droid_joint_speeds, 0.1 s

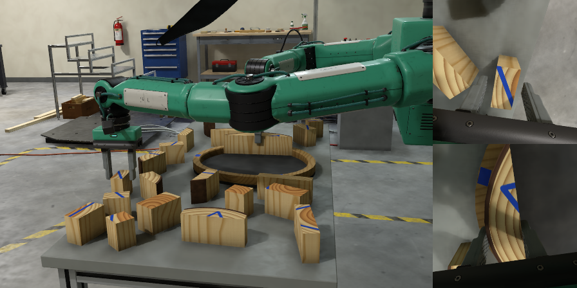R joints 83 32 -88 109 -97 90 -107, 526 -90 52, 1 0 -100, -7 100 0, 44. L joints 83 26 -79 45 79 -91 -66, 798 316 50, 0 1 -100, 99 11 0, 51. Torso joints 574. Camera 244 1320 441, 28 -92 -27, -96 -28 -3

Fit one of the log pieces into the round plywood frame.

[-0.01, 0.00, -0.01, -0.01, -0.01, -0.01, -0.01, 0.69, 0.00, -0.01, 0.00, -0.02, 0.00, 0.00, -0.01, 0.54, 0.000]
